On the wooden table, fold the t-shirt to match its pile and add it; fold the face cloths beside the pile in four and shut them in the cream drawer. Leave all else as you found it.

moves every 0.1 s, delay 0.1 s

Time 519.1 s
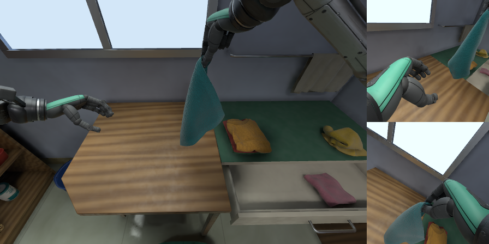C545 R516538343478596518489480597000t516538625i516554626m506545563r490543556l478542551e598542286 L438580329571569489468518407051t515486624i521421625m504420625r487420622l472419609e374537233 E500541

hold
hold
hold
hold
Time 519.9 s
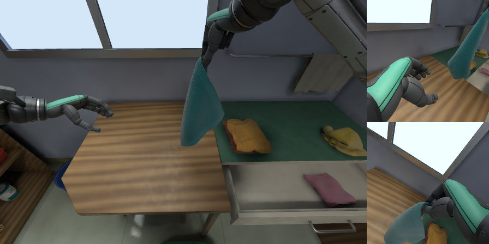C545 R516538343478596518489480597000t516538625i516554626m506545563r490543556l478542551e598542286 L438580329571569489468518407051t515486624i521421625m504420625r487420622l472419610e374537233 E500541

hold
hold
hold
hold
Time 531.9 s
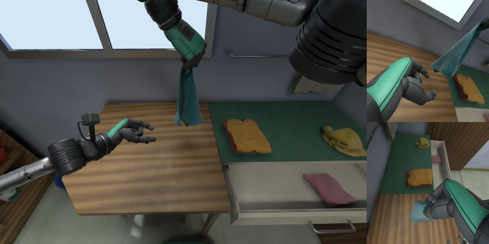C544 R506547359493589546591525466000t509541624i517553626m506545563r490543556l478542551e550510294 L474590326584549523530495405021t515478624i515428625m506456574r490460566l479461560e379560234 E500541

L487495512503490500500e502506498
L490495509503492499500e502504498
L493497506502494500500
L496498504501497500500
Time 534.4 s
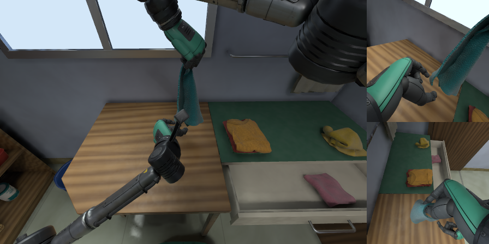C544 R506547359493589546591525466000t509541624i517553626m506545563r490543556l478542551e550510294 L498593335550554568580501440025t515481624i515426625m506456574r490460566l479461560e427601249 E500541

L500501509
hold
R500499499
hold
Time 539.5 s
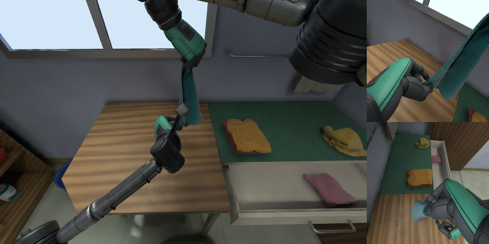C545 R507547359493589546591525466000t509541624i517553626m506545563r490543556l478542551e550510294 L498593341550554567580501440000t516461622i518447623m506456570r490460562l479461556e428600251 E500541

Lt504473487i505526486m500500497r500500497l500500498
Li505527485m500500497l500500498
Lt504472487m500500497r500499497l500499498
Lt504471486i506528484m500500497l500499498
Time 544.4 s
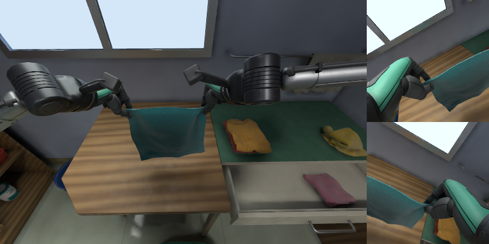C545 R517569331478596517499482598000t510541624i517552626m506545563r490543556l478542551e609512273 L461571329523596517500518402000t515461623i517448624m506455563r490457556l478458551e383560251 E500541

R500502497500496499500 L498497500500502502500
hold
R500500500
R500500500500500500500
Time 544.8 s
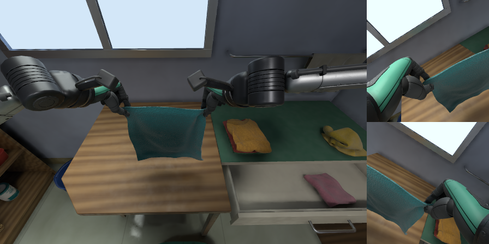C545 R517570330478596516493483598000t510541624i517552626m506545563r490543556l478542551e610512271 L460570329521596517497518402000t515461623i517448624m506455563r490457556l478458551e383559251 E500541

hold
hold
hold
hold
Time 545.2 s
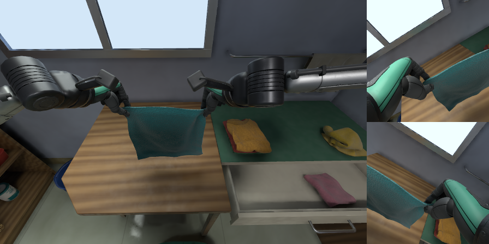C545 R517570330478596516493483598000t510541624i517552626m506545563r490543556l478542551e610512271 L460570329521596517497518402000t515461623i517448624m506455563r490457556l478458551e383559251 E500541

hold
hold
hold
hold
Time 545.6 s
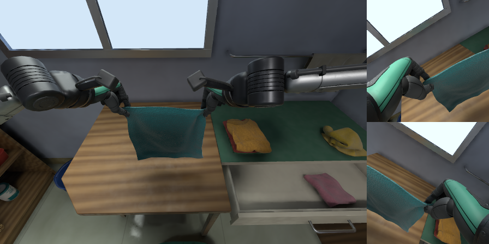C545 R517570330478596516493483598000t510541624i517552626m506545563r490543556l478542551e610512271 L460570329521596517497518402000t515461623i517448624m506455563r490457556l478458551e383559251 E500541

hold
hold
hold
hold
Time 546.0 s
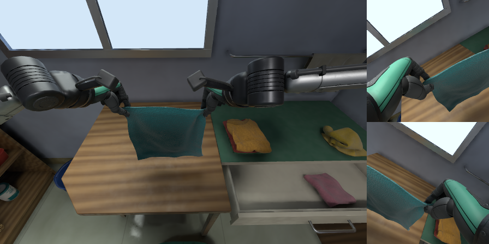C545 R517570330478596516493483598000t510541624i517552626m506545563r490543556l478542551e610512271 L460570329521596517497518402000t515461623i517448624m506455563r490457556l478458551e383559251 E500541

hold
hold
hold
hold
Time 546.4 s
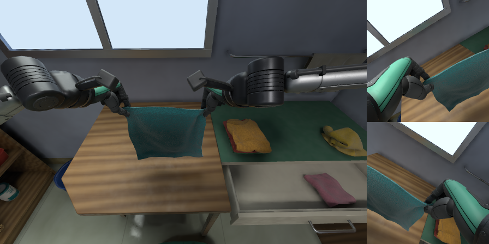C545 R517570330478596516493483598000t510541624i517552626m506545563r490543556l478542551e610512271 L460570329521596517497518402000t515461623i517448624m506455563r490457556l478458551e383559251 E500541

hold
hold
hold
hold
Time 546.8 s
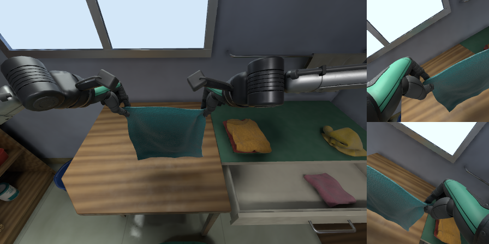C545 R517570330478596516493483598000t510541624i517552626m506545563r490543556l478542551e610512271 L460570329521596517497518402000t515461623i517448624m506455563r490457556l478458551e383559251 E500541

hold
R500501500 L500501499
R500506500 L500506499499500500500
R500512500499500499500 L500512500
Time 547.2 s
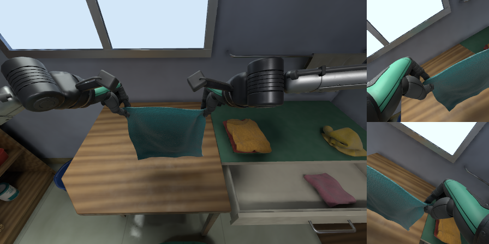C545 R517571330478596516493482598000t510541624i517552626m506545563r490543556l478542551e610512271 L460571328521596516497518402000t515461623i517448624m506455563r490457556l478458551e383559251 E500541

R501517500 L500517500499500500500
R501520500499500500500 L499520500499500500500
R500521500498500500500 L499521500499500500500
R500520500e496506506 L500521500498500500500
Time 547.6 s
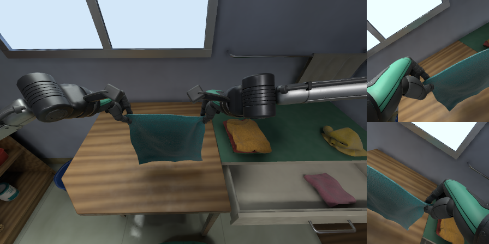C545 R518579330479597514493484599000t510541624i517552626m506545563r490543556l478542551e609515273 L460579328521597515497516401000t515461623i517448624m506455563r490457556l478458551e382560249 E500541

R500520501499499500500e497506505 L500520501
R499520503e496506506 L499519503
R499518508 L498519508
R498516513 L498517513
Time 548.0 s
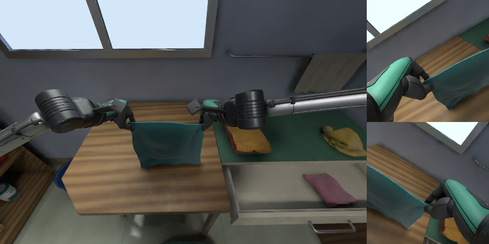C544 R517588331479597512492486599000t510541624i517552626m506545563r490543556l478542551e608518276 L460587329521597513497514401000t516461623i517448624m506455563r490457556l478458551e382562247 E500541

R497512516 L497512516
R497509518 L498508518
R498506520 L498506520
R499504521 L498504521
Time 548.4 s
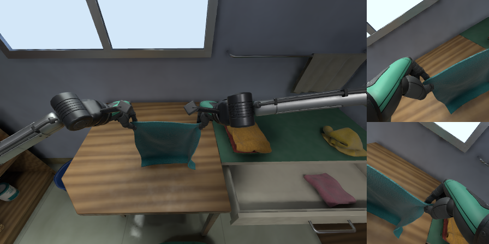C545 R516593338479597512492486599000t510541624i517552626m506545563r490543556l478542551e605520280 L459593337521597513497514401000t516461623i517448624m506455563r490457556l478458551e385566249 E500541

R498504522 L498504521
R498505522e490500508 L498505521
R498506521499500500500e489498508 L498507521499499500500
R498507521 L498507521498499500500
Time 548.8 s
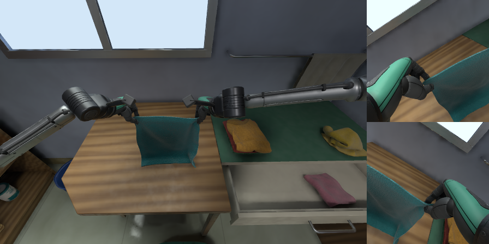C545 R515595348479597512492486599000t510541624i517552626m506545563r490543556l478542551e601521283 L458595346521597512497513401000t516461623i517448624m506455563r490457556l478458551e389569254 E500541

R499509520498501500500 L498509520498500500500
R499509519498500500500 L498509520498500500500
R499510518498500500500 L498511518498500500500
R499511517498500500500 L499512517
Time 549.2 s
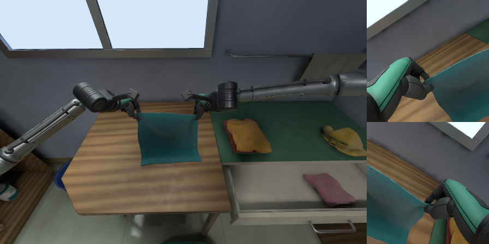C545 R515599356479597508492490599000t510541624i517551626m506545563r490543556l478542551e596522287 L457599355521597509497510400000t516461623i517448624m506455563r490457556l478458551e394571259 E500541

R499513516 L499513515499500500500
R499514515499500500500 L499513514499500500500
R500515513499500500500e488505507 L500515513499500500500
R500517512499500500500 L500517512499500500500
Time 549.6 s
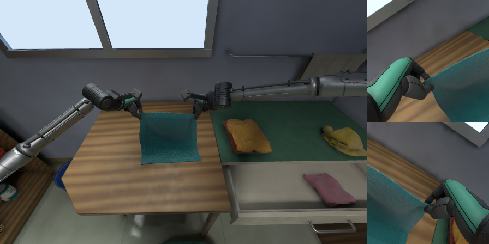C545 R514605363479598506492492599000t510541624i517551626m506545563r490543556l478542551e591526290 L457605361521597507497507400000t516461623i517448624m506455563r490457556l478458551e398573263 E500541

R500518511499501500500 L500519511499500500500
R500519510499501500500 L500519510499500500500
R500515508499500500500 L500515508
R500511505 L500511505e503500503
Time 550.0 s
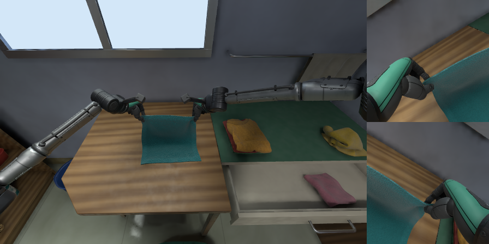C545 R514613367479598504493495600000t509541624i517551626m506545563r490543556l478542551e586530292 L457613366521598504497505400000t516461623i517448624m506455563r490457556l478458551e402575266 E500541

R500505502 L499506502
R500502500
hold
hold
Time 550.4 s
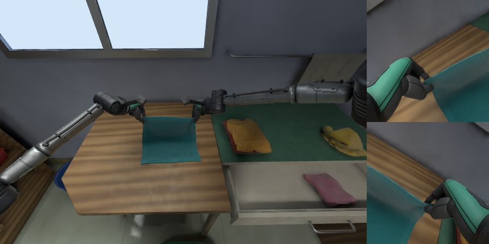C545 R514616369479598504492495600000t509541624i517551626m506545563r490543556l478542551e585532293 L457615367521598505497506400000t516461623i517448624m506455563r490457556l478458551e403575267 E500541

hold
hold
hold
R501500495502500500500 L500500494501499501500
R501501489504500500500 L501501489504499501500
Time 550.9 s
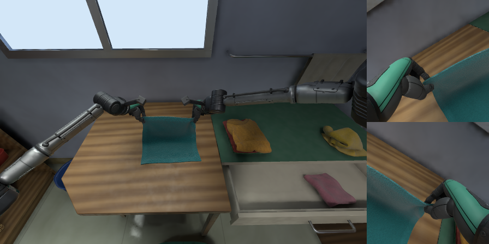C545 R514616368479598504493494600000t509541624i517551626m506545563r490543556l478542551e585532293 L457615367521598505497506400000t516461623i517448624m506455563r490457556l478458551e403575267 E500541

R501503484506500501500 L501503484506500500500
R501504481507500501500 L501504480507500500500
R501505481508500501500e515511492 L501505480508499500500
R500506482508500501500e512511493 L501507481508499500500
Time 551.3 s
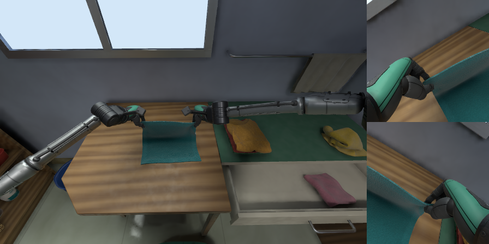C545 R515617362478597513493485599000t509541624i517551626m506545563r490543556l478542551e590535291 L457617360521597514498515401000t516461623i517448624m506455563r490457556l478458551e398577260 E500541

R501508482508500500500 L501508481508499500500
R501508482508500500500 L501508482508499500500
R501509483508500501500 L501509483508499500500
R500511483508500501500 L501511482508499501500
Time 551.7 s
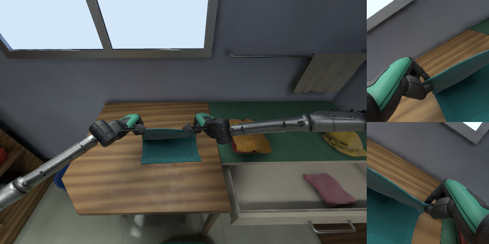C545 R515620355478594525493473596000t509541624i517551626m506545563r490543556l478542551e595541288 L458620353520594526500527404000t516461623i517448624m506455563r490457556l478458551e395579250 E500541

R500513484508500500500 L501513483508499501500
R501513485508500500500e502516495 L501514484508499500500
R501514485508500500500e501515496 L501514485508498500500
R501515485508500500500 L501515485508498501500
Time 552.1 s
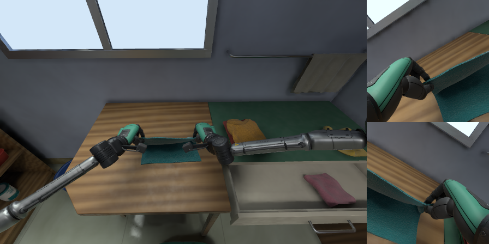C544 R515625348478590536493461592000t509541624i517551626m506545563r490543556l478542551e598548285 L458626346519591538501538408000t516461623i517448624m506455563r490457556l478458551e394583240 E500541

R500515486507500500500 L501515486507499501500
R500515487507501500500 L501515487507499501500
R500516488507501500500 L501516488507499501500
R500516488507500500500 L500517489507499501500e514512478
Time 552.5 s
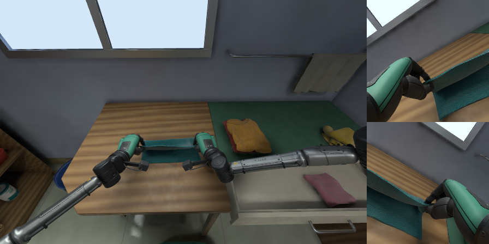C545 R515631343478587545494453588000t509542624i517551625m506545563r490543556l478542551e597556283 L458631341517587547502547412000t516461623i517448624m506455563r490457556l478458551e398589230 E500541

R500517489507500500500 L500517489507499501500
R500517490506500500500i507466479e492515498 L500517490506499501500
R501515492505500500500e493512499 L500515492505499501500
R500510495504500500500 L500511494504499500500
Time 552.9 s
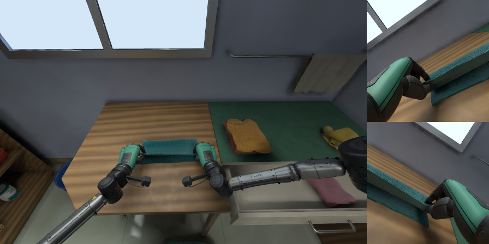C544 R515639339478581554494444582000t507543623i518548625m506545563r490543556l478542551e595563281 L458639336515582556503556417000t516461623i517448624m506455563r490457556l478458551e405594221 E500541

R500505498 L500506497
hold
hold
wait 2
Rt512534482i506468480 Lt504468484
